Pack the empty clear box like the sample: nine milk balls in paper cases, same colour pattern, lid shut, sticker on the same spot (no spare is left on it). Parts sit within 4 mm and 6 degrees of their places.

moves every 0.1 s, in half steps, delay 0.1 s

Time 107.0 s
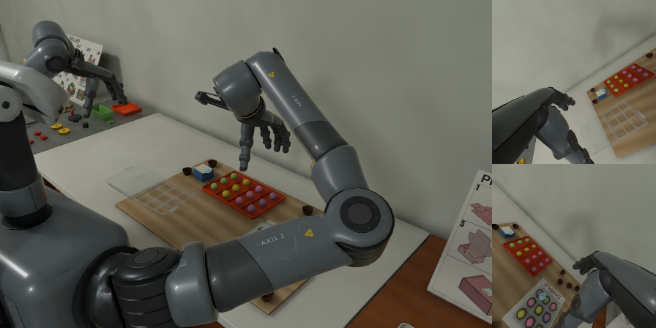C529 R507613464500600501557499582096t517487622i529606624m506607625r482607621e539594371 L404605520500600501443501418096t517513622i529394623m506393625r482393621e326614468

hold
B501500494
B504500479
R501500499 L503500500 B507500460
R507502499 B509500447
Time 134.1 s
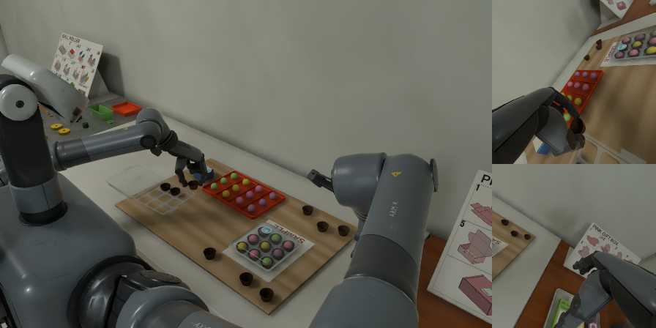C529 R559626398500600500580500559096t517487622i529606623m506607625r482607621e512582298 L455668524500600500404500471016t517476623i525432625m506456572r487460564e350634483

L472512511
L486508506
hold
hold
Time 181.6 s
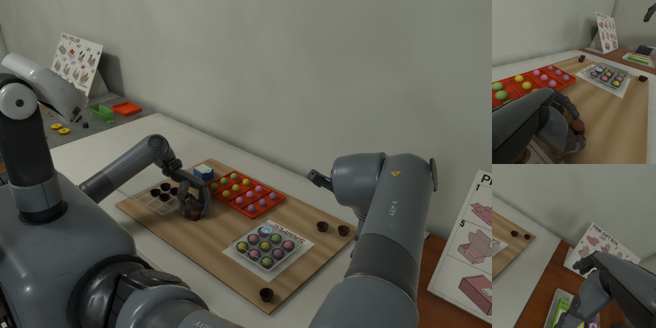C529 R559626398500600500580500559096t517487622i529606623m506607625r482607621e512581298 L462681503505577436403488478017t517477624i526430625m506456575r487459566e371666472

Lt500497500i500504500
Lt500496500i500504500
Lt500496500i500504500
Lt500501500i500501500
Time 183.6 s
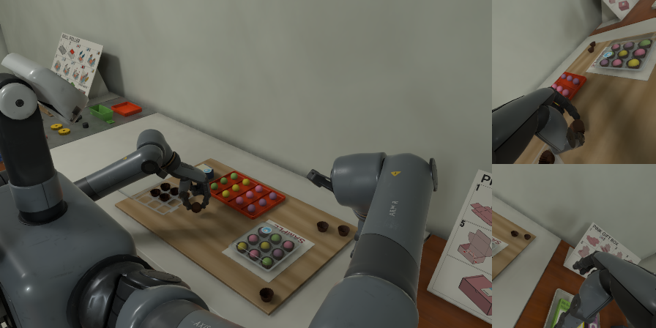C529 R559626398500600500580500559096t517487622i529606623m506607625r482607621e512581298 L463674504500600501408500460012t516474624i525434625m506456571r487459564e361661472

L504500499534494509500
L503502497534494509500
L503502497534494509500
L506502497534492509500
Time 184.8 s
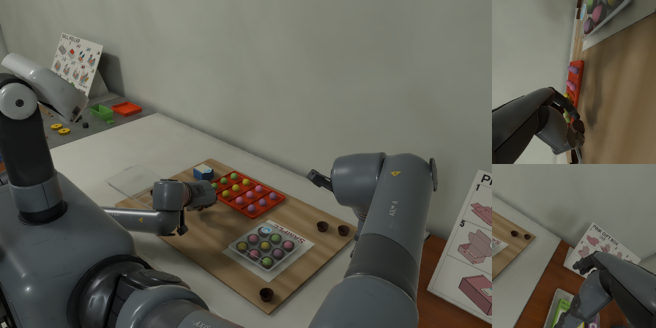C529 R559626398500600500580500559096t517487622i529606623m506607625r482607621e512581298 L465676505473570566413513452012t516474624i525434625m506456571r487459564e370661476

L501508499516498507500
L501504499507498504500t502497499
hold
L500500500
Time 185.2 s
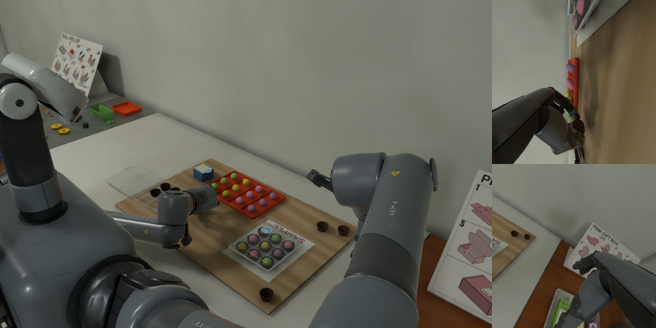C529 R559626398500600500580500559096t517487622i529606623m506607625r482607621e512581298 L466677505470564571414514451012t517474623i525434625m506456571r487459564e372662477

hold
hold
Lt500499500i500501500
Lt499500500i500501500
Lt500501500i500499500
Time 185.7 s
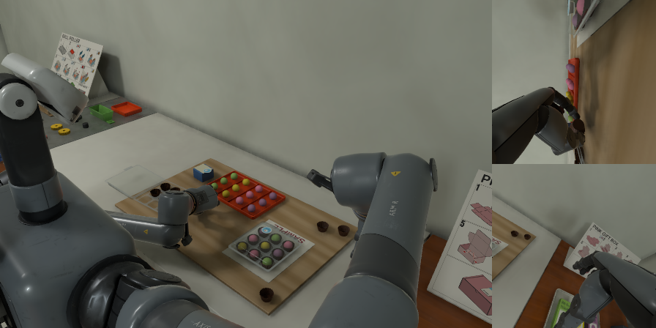C529 R559626398500600500580500559096t517487622i529606623m506607625r482607621e512581298 L466677505470564570414514451013t518474623i525434625m506456571r487459564e372662477

Lt500502500i500498500
Lt500502500i500497500
Lt500503500i500497500
Lt500508500i501492500m500500502r500500501
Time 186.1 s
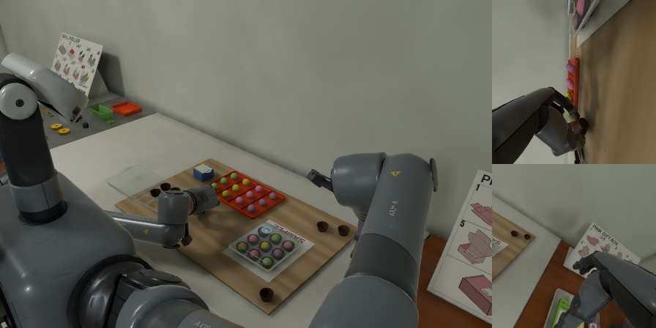C529 R559626398500600500580500559096t517487622i529606623m506607625r482607621e512581298 L466677505470565570414514451016t517476623i525431625m506456571r487459564e372662477

Lt500510500i501490500m500500503r500500502
Lm500500503r500500503
Lm500500502
hold
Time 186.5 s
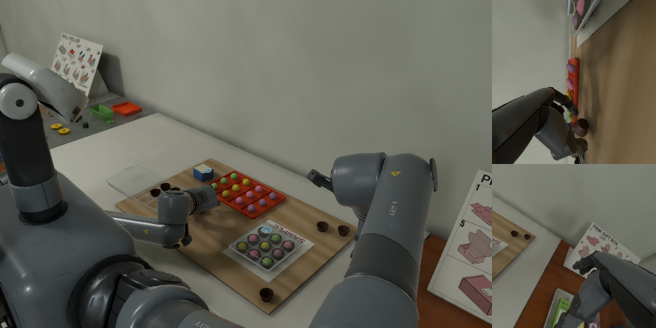C529 R559626398500600500580500559096t517487622i529606623m506607625r482607621e512581298 L466677505470565570414514451031t517486623i526421625m506456574r487459566e372662477

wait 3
L500496500
L500490500499502499500
L499480501490504496500
L497474503482504496500
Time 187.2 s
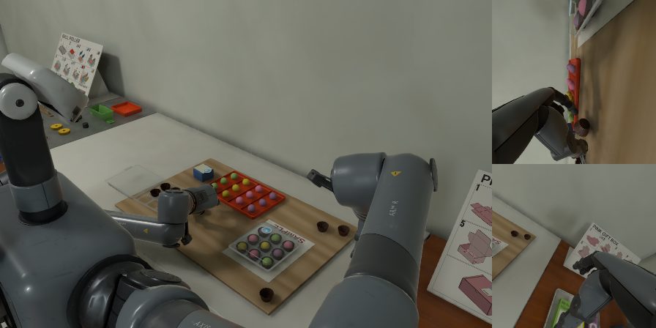C529 R559626398500600500580500559096t517487622i529606623m506607625r482607621e512581298 L466676505471566570413513452031t517486623i526421625m506456574r487459567e371661477

L494472506475506494500
L491474508469510491500
L487476510465510490500
L483480511465510490500
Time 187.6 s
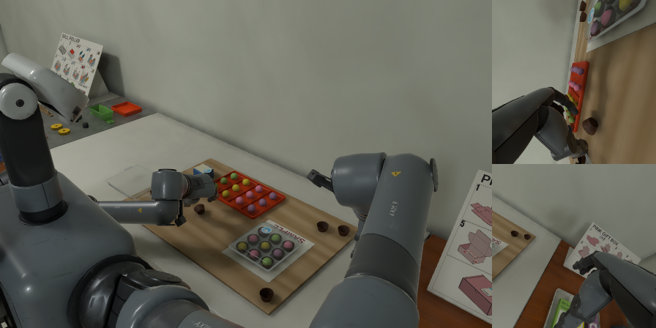C529 R559626398500600500580500559096t517487622i529606623m506607625r482607621e512581298 L465671506479580556411508455031t517486624i526421625m506456574r487459567e367659477

L479484513468510490500
L474488514468510490500
L473492513465510490500
L474494514465510490500
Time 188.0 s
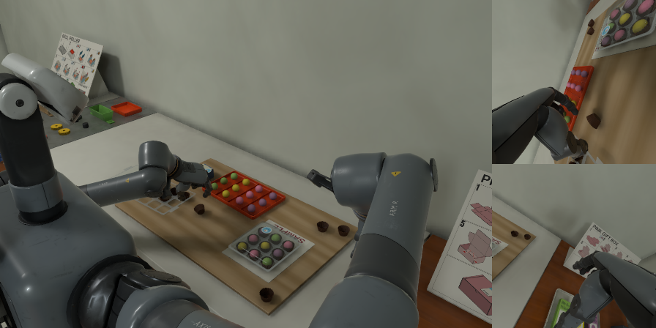C529 R559626398500600500580500559096t517487622i529606623m506607625r482607621e512581298 L459668508490594532408504461031t517486624i526421625m506456574r487459567e359658474

L477496514465510490500
L482498513463510491500
L484500510469510491500
L490502507477508494500
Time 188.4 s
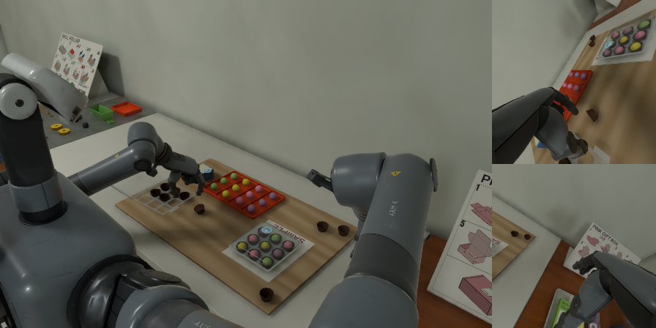C529 R559626398500600500580500559096t517487622i529606623m506607625r482607621e512581298 L456667510498600509405501468031t517486624i526421625m506456574r487459567e357659472

L494502503484504496500
L499500501
hold
hold
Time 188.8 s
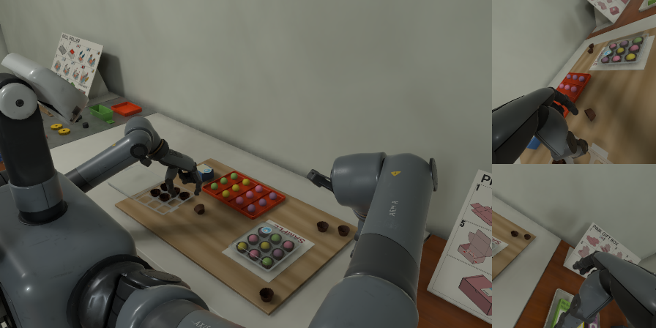C529 R559626398500600500580500559096t517487622i529606623m506607625r482607621e512581298 L455667510501600500405501470031t517486624i526421625m506456574r487459567e358659471

hold
hold
L499518499
L499534496
L499536496
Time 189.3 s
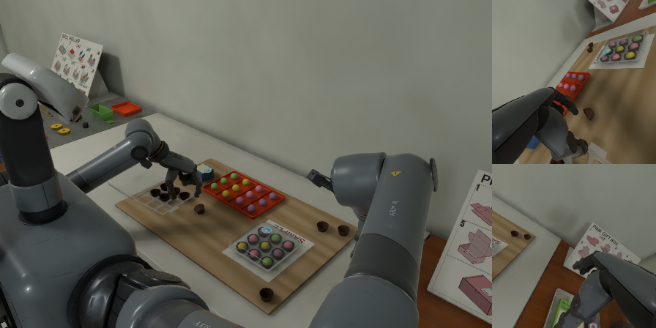C529 R559626398500600500580500559096t517487622i529606623m506607625r482607621e512581298 L455671510501600500405501470031t517486624i526421625m506456574r487459567e357660470

L499528499
L503516494
L506504492
L506498489
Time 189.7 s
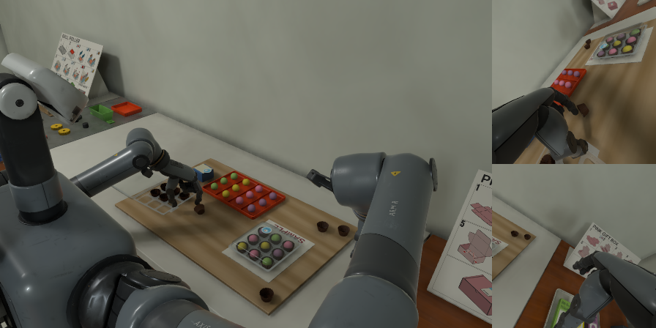C529 R559626398500600500580500559096t517487622i529606623m506607625r482607621e512581298 L455675509501600500405501470031t517486624i526421625m506456574r487459567e356662468

L506498486
L506500486
L506500489
L506500489
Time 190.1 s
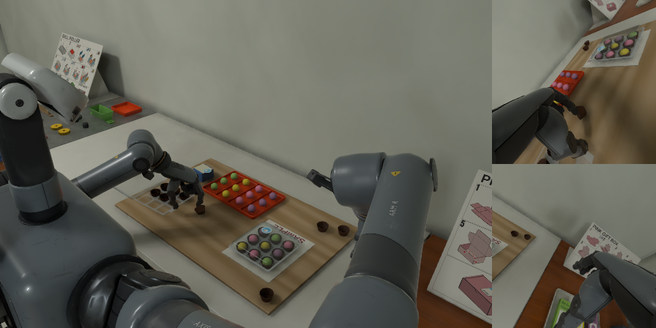C529 R559626398500600500580500559096t517487622i529606623m506607625r482607621e512581298 L456675506501600500405501470031t517486624i526421625m506456574r487459567e356662468

L506498489
L504494493
L503488497
L510484499
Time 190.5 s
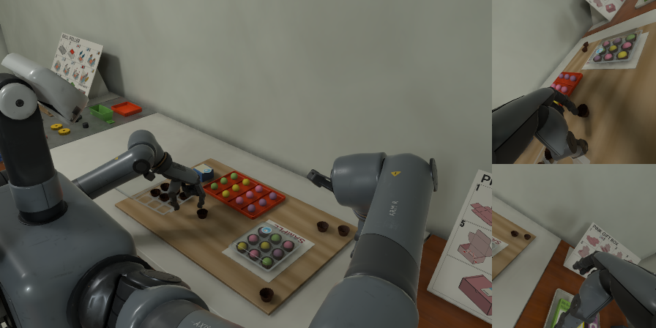C529 R559626398500600500580500559096t517487622i529606623m506607625r482607621e512581298 L457674505501600500405501470031t517486624i526421625m506456574r487459567e357662468

L520482497
L531488495
L538496493
L535502493
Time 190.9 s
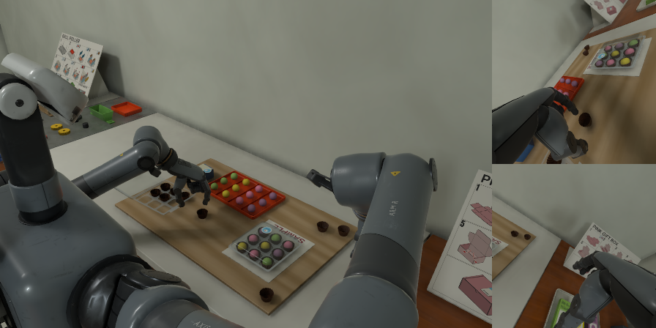C529 R559626398500600500580500559096t517487622i529606623m506607625r482607621e512581298 L463671504501600500405501470031t517486624i526421625m506456574r487459567e362661472

L525504494
L514502497500500500500
hold
hold
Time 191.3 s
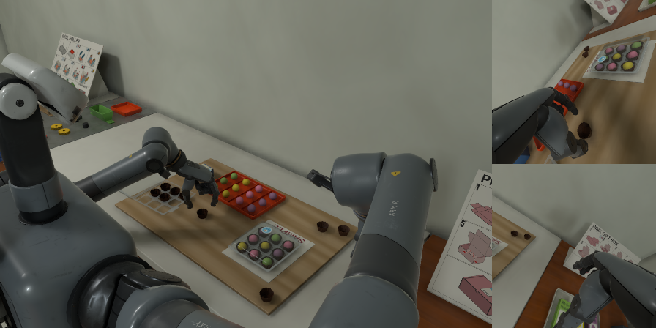C529 R559626398500600500580500559096t517487622i529606623m506607625r482607621e512581298 L467672503500600500405500470031t517486623i526421625m506456574r487459567e365662474

hold
hold
L497518500t500499500i500501500
L497536500
L499536499
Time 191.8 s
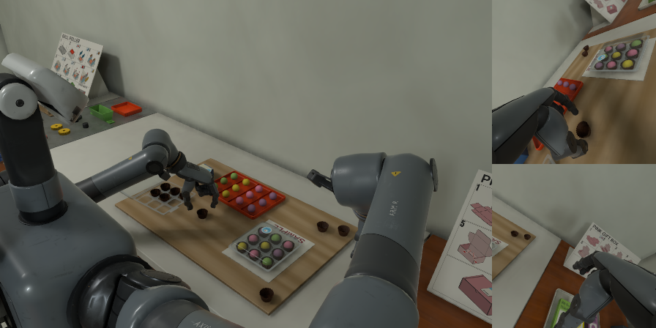C529 R559626398500600500580500559096t517487622i529606623m506607625r482607621e512581298 L467676503500600500405500470030t517485623i526422625m506456574r487459567e364663472

L500524500
hold
hold
L500500500
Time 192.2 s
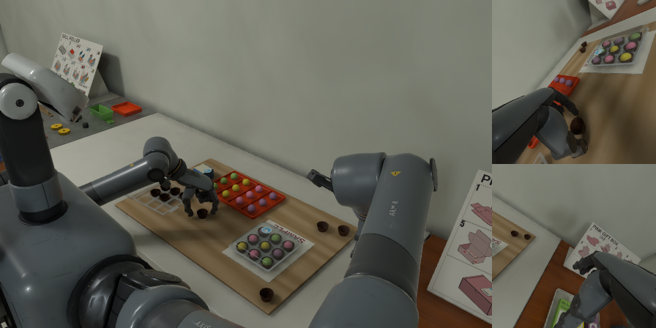C529 R559626398500600500580500559096t517487622i529606623m506607625r482607621e512581298 L467679503501600500405501470029t517485623i526422625m506456574r487459567e363663471

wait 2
Lt499495500i499506500
hold
Li500506500
Lt500496500i499507500
Lt500496500i499507500
